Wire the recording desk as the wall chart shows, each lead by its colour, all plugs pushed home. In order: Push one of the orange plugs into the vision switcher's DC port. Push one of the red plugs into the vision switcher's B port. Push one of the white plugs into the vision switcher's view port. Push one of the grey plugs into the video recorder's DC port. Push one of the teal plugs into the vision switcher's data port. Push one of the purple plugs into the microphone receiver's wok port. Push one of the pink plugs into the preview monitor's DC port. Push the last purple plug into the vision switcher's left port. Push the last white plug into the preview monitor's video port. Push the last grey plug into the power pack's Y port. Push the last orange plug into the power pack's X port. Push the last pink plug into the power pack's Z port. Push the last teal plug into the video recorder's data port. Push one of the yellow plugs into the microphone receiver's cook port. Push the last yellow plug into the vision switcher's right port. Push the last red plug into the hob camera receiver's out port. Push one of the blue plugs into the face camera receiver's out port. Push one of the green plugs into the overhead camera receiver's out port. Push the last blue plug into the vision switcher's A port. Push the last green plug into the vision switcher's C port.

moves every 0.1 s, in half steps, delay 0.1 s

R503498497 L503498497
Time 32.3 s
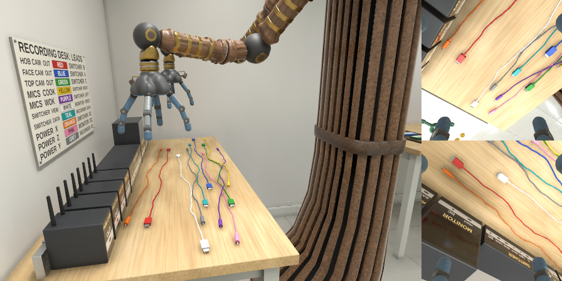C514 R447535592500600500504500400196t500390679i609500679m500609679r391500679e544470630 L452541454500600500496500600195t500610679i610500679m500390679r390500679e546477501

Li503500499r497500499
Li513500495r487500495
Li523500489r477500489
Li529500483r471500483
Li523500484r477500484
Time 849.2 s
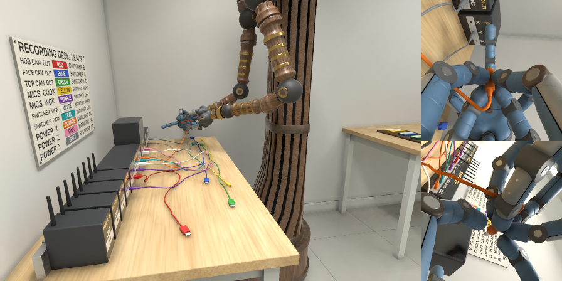C514 R455569631492493401480402509027t500478663i628500670m500525661r371500670e551527678 L461567631410523536459431440010t500514678i518500676m500484676r487501675e587520529

Ri511501493r487500490
Ri511501492m500498501r491500492 Lt500493496i494501497m502506497r503500498
R504498504i511502492m500494500r495500496 Lt500492496i493502496m501507496r504500498
R505500510i511502490m500493500 Lt500492495i492502495m501508495r505500497
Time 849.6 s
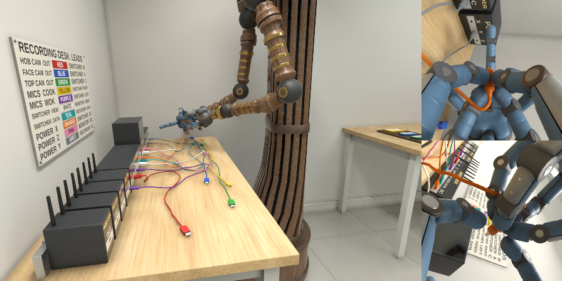C514 R455569631492493401480402508033t500477663i639499663m500529663r357500659e551527678 L461567631410524536458432440009t500513678i518500676m500484676r487501674e587520529

R503500514i512502489 Lm501508496r504500498
R503500514i509501491 Lt500494496i494501497m501505497r502500499
R503498512 Lt500495497i497501498m501502499r499500500
Ri497500503m500499500
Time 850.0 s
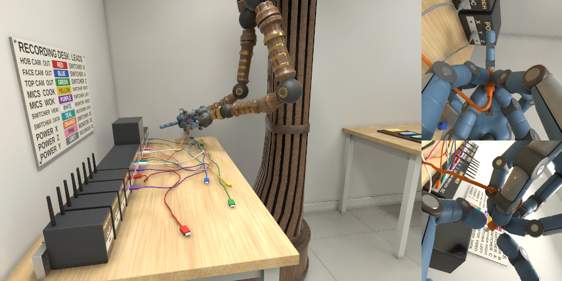C514 R456570634492493401480402508027t500477663i652501652m500524663r354500658e551527679 L461567631410524536459431440009t500513677i517500676m500485676r488501674e587520529

R498486500500502500500i497499503 L503498492i496502498
R494466498500504500500i498499502 L506496477m501504498r501500500
R492444501500508500500i499500501 L511494463
R488422501500512500500i499501501 L517494451t500494497i495501498m501505498r502500499
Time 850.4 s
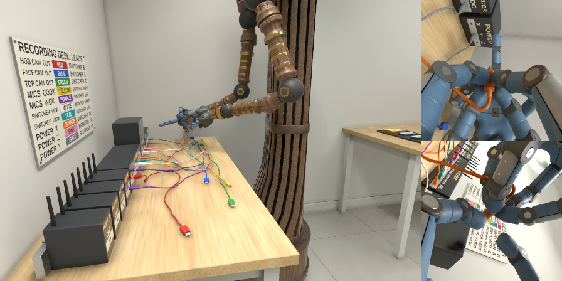C514 R454565634490493401480402509026t500477663i647499657m500523663r354500658e553527680 L461567628410524536458431440009t500513677i518501676m500484676r487500674e588519528

R488412501498514500500i500501500 L525498458492500503500t500495497i496501498m501504498r501500499
R486410501498514500500 L537504477480502507500r501500500
R484412503498514500500 L546506499471504510500i495501498m500504498r501500500
R484410505498514500500e534496526 L547506511465502510500t500494496i494501497m500506497r503500499
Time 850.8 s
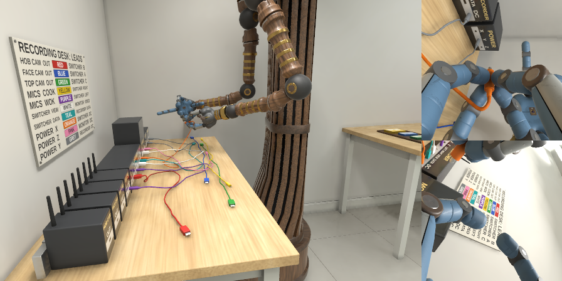C514 R451546634481494402481402510026t500477663i646500658m500523663r354500658e564528686 L468567621409524535460425448009t500513677i518501676m500484676r487500674e593515522

R484410503496514500500e530496524 L539500513465498510500t500493496i493501496m500507496r504500497
R484410503496514502500e523498518 L526492506467494510500t500492496i492501496m501508496r505500497
R488422503498512502500 L504490500469488510500r504500498
R492442501498510500500 L478494496468484508500
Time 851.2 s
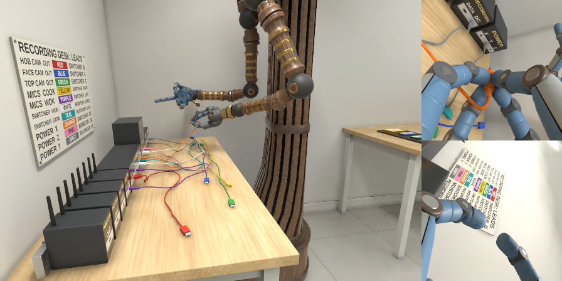C514 R447527635471494404482402512026t500477663i646500658m500523663r354500658e570527691 L474566622407525526467411469008t500513677i517501676m500485676r488500674e596515523

R494466500498506500500 L456506501468482504500
R498486500 L443520514468484500500t500496497i497501498m500503499r500501500
L436534529466488496500t500494497i494499497m500506497r502500499
L435540541466492494500t500493496i493499496m500508496r503500498
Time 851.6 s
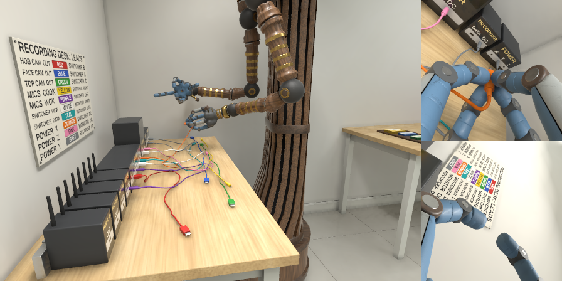C514 R445521635468493406482402513026t500477663i646500658m500523663r354500658e572527692 L462571625404527506472404492009t500513677i517500676m500484676r487500674e587522539

L435542547465496492500t500492495i491500495m500509495r505500497
L437542548465500490500
L437538548465504488500t500492496
L437534546465506488500
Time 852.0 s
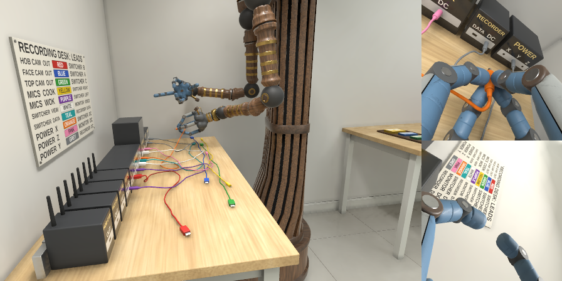C514 R445521635468493406482402513026t500477663i646500658m500523663r354500658e572527692 L447580635406533497467407517008t500512677i517500676m499485676r488500674e569527554

L437530544465506488500
L435528541465506490500
L433524539465508490500
L430518535467510488500
